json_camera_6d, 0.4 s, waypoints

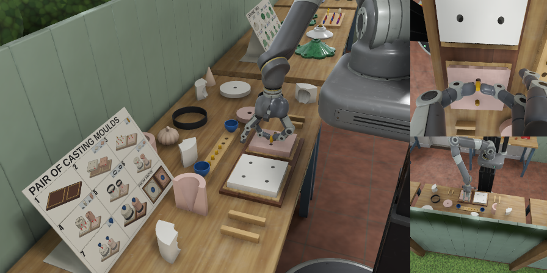R 235 7 1315, 7 84 54, -92 -16 37, 7, tips 0 -18 157, 30 94 176, 0 13 160, -30 99 175. Base. Camera 1619, -7 -84 -54
{"arm": {"position": [0.235, 0.007, 1.315], "rotation": [-0.397, 0.520, -0.756, -0.915, -0.162, 0.369], "gripper": 0.007, "thumb": [0.000, -0.018, 0.157], "index": [0.030, 0.094, 0.176], "middle": [0.000, 0.013, 0.160], "ring": [-0.030, 0.099, 0.175]}, "base": [0.000, 0.000, 0.000]}

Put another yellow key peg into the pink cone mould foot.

{"arm": {"position": [0.234, 0.014, 1.320], "rotation": [-0.397, 0.520, -0.756, -0.915, -0.162, 0.369], "gripper": 0.000, "thumb": [0.000, -0.013, 0.155], "index": [0.030, 0.094, 0.176], "middle": [0.000, 0.006, 0.156], "ring": [-0.030, 0.099, 0.175]}, "base": [0.000, 0.000, 0.000]}
